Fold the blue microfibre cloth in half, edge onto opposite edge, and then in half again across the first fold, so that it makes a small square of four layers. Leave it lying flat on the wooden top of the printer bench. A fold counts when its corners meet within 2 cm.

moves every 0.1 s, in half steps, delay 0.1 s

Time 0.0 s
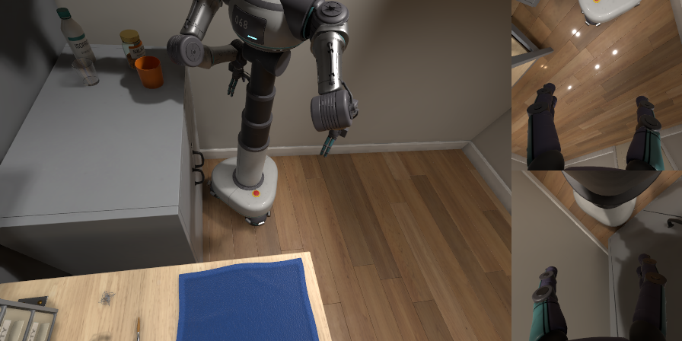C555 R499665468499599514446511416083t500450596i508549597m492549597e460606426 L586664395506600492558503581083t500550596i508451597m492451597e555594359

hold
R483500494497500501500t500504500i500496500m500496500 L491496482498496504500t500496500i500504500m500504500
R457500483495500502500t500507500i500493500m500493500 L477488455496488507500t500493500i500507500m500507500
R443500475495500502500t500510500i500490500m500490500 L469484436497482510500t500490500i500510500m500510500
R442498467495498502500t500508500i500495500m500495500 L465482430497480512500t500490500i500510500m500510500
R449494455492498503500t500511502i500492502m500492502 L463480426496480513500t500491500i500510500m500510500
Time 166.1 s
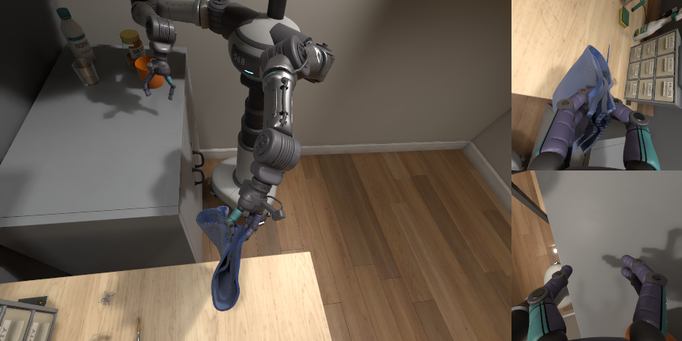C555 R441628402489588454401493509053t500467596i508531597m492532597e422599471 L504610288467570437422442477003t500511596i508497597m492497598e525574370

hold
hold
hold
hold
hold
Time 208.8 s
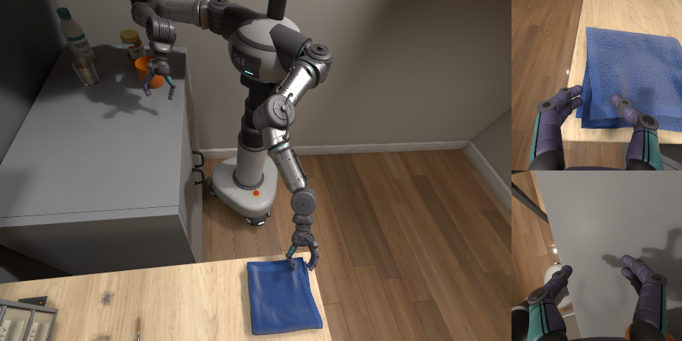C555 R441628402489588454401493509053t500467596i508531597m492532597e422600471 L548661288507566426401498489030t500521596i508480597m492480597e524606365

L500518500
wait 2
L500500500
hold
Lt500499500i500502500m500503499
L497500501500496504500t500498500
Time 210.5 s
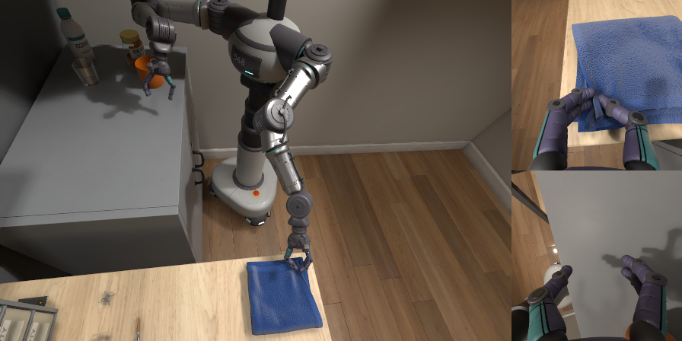C555 R441628402489588454401493509053t500467596i508531597m492532597e422600471 L546663288507567426401510500001t500506593i508494594m492493595e524609365

L500498500t500491496
L500492500m500510497
L499484502t500490495m500510496
L499478502i500507497
L502478501m500510496
hold
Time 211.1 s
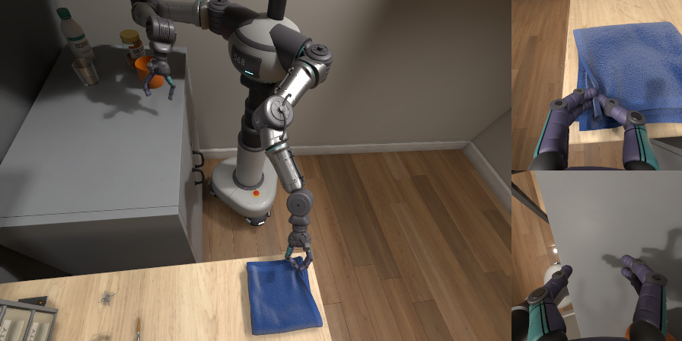C555 R441628402489588454401493509053t500467596i508531597m492532597e422600471 L546661288507567426401510500000t500505593i508495594m492493596e523607365

L500496500
Li500508497
hold
L500496500
L502484496t500489494m500511495
L503474495
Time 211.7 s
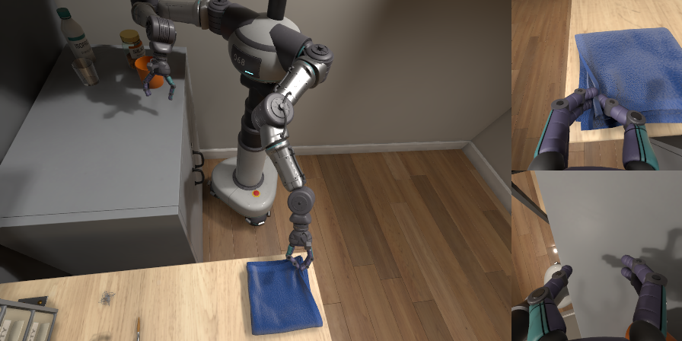C555 R441628402489588454401493509053t500467596i508531597m492532597e422600471 L546659288507567426401510500000t500505594i508496595m492493596e522605365

L504476495
L507486499
L510504503
L512522503
L511532505
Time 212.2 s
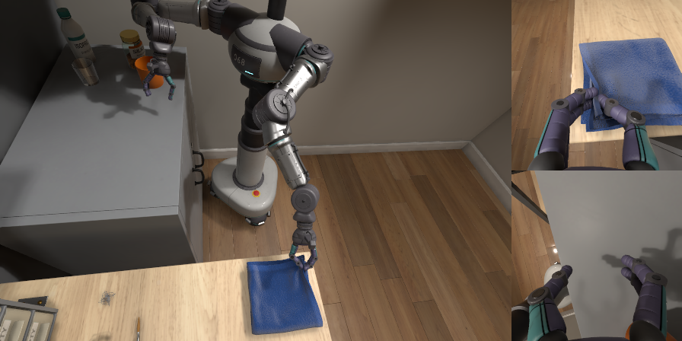C555 R441628402489588454401493509053t500467596i508531597m492532597e422600471 L547655287507567426401510500000t500505594i508496595m492494596e523603365

L506532505
L503520504
hold
hold
hold
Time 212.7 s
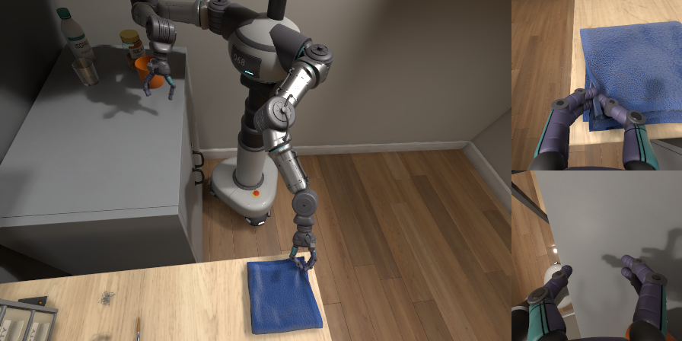C555 R441628402489588454401493509053t500467596i508531597m492532597e422600471 L549661288507567426401510500000t500505594i508496595m492494596e524607365

L502504501t500491495i500505497m500508496
L504508502t500501499i500497500m500499499
L504506502t500512502i500487502m500489501
L506502501t500516502i500484502m500486501
L506500501t500515502i500485502m500486501
L506500501t500508501i500492500m500493500
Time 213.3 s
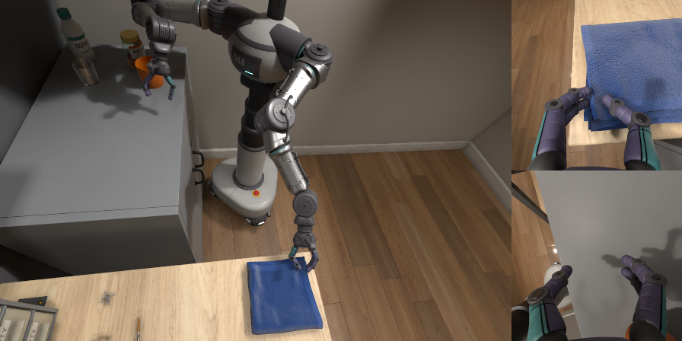C555 R441628402489588454401493509053t500467596i508531597m492532597e422600471 L549662288507567426400510500017t500514595i508486596m492486596e524608364

L506498501i500497500
L506498501
L506500501
L506500501
L506498501
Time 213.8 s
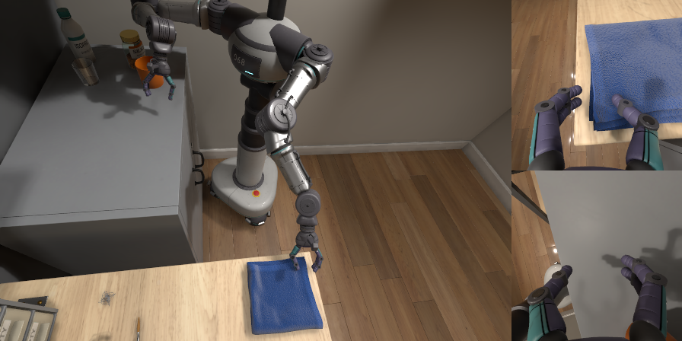C555 R441628402489588454401493509053t500467596i508531597m492532597e422600471 L551662288507567426400510500032t500522596i508479597m492479597e525609364

L505496503
L505488503
L503476504
L500464513
L497460525e468480520
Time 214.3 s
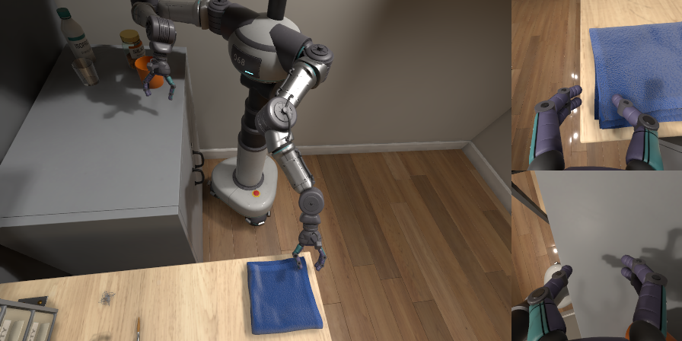C555 R441628402489588454401493509053t500467596i508531597m492532597e422600471 L552660289507567426401510500032t500522596i508479597m492479597e524607364

L492468539e464482524
L491480542e465484525
L493492528e479492516
L497498510e488504510
Le496504505
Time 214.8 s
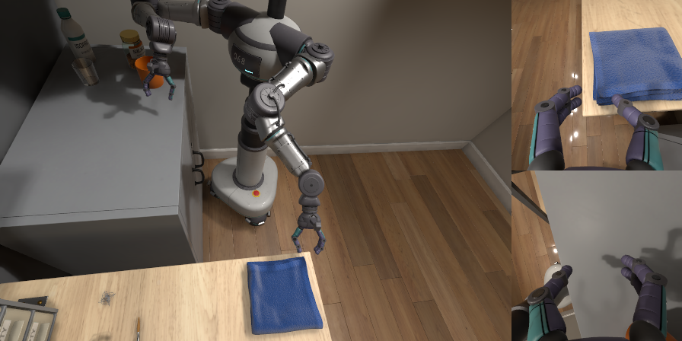C555 R441628402490588454401493509053t500467596i508531597m492532597e422600471 L551653297507567426400510500032t500522596i508479597m492479597e516602369

hold
L494498499499500502500
L461498490498502504500
L423496480497504505500
L408494475496506507500
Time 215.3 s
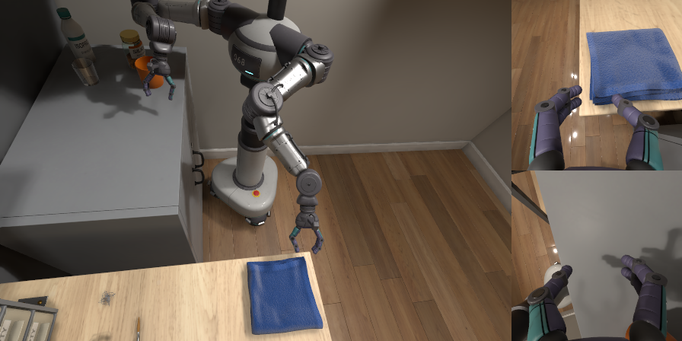C555 R442628402489588454401493509053t500467596i508531597m492532597e422600471 L547653296506567426400509500032t500522596i508479597m492479597e515602370

L405494476498506508500
L406494474499504506500
L408496475497504505500
L418502477496506507500
L434512481496506507500
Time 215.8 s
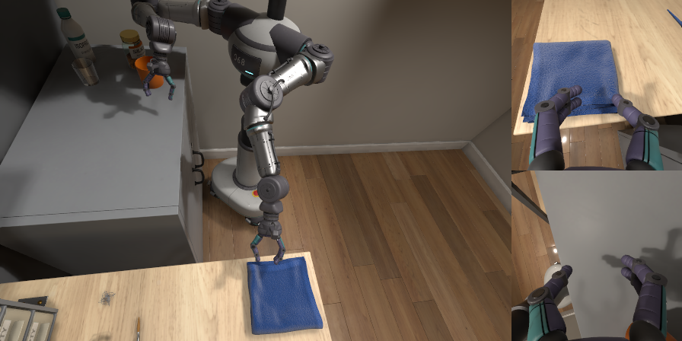C555 R441628402489588454401493509053t500467596i508531597m492532597e422600471 L522652290498565424400503505032t500522596i508479597m492479597e515598371

L456524485
L478534491
L490536497
L496534500
L500528500
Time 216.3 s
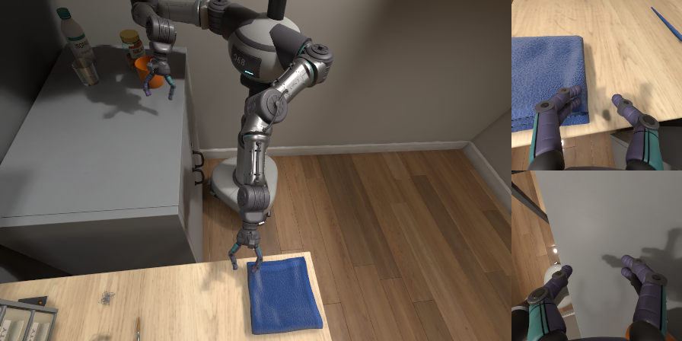C555 R441628402489588454401493509053t500467596i508531597m492532597e422600471 L511658286494564423400500507032t500522596i508479597m492479597e518605368

L500522500
L500512500
L502506501
hold
hold
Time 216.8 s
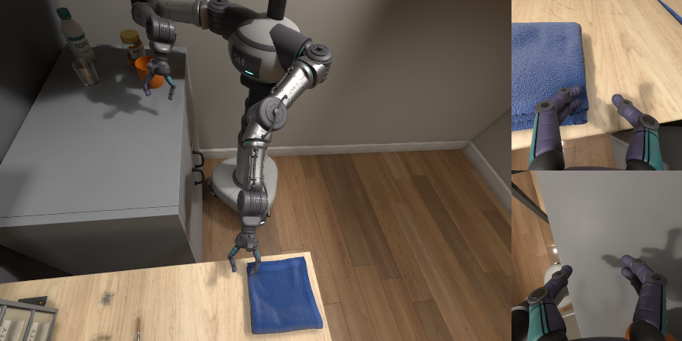C555 R441628402489588454401493509053t500467596i508531597m492532597e422600471 L511663286494564423400500507032t500522596i508479597m492479596e520610368

hold
L500476500m500500501
L502450501502500501500
L505432512
L508428529t500502500i500498500m500498500e478410518
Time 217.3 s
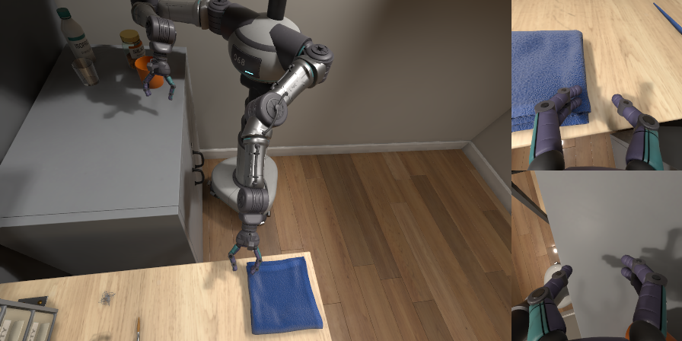C555 R441628402489588454401493509053t500467596i508531597m492532597e422600471 L511656286494564424400500507032t500522596i508479597m492479597e518600368

L515436547t500505500i500495500m500495499e457432546
L523444558t500508500i500491500m500492499e449456559
L531448569t500508500i500491500m500491500e456456563
L539450579t500506500m500494500e474438558
L543460581e495424547
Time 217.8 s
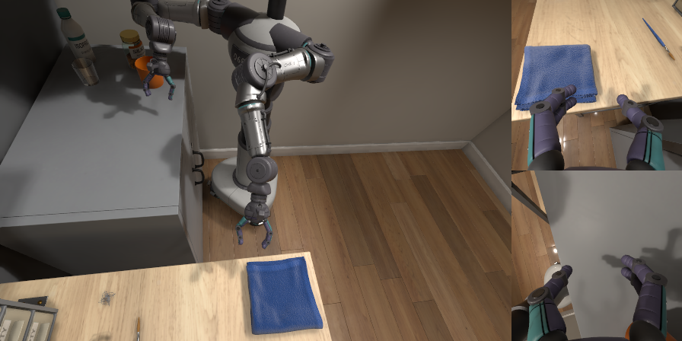C555 R441628402489588454401493509053t500467596i508531597m492532597e422600471 L515642299494564424400499508047t500529596i508472597m492472597e508587380

L542472578e510426534
L529484554e512450521
L513494524e507480508
Le502496501
hold
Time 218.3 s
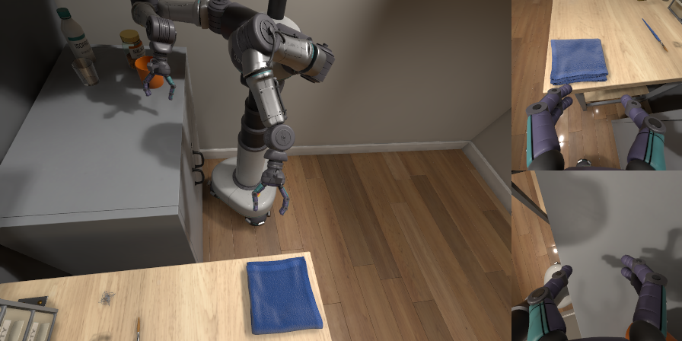C555 R441628402489588454401493509053t500467596i508531597m492532597e422600471 L523635315494564424400499508053t500532596i508469597m492469597e509573388

hold
hold
hold
hold
L500500500
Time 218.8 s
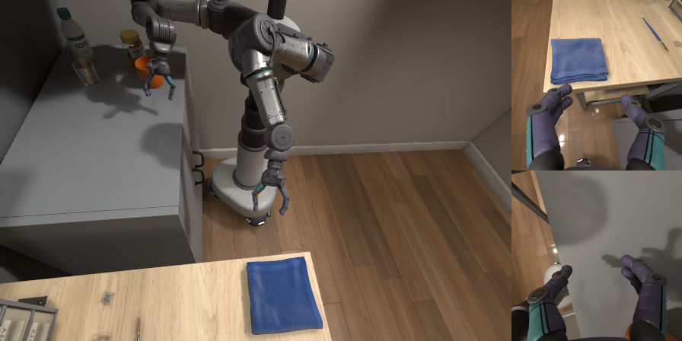C555 R441628402489588454401493509053t500467596i508531597m492532597e422600471 L523635315494564424400500507053t500532596i508469597m492469597e509573388

hold
hold
hold
hold
hold
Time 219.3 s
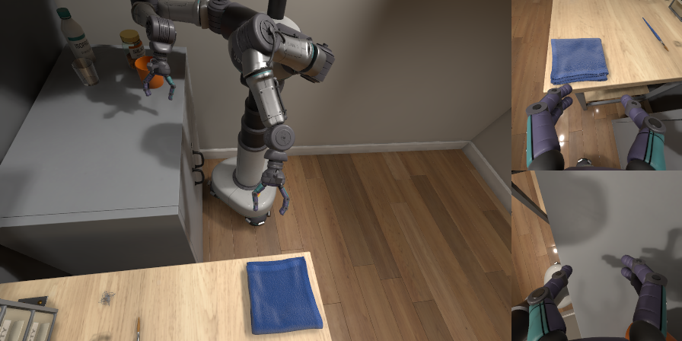C555 R441628402489588454401493509053t500467596i508531597m492532597e422600471 L523635315494565424400500507053t500532596i508469597m492469597e509573388

done
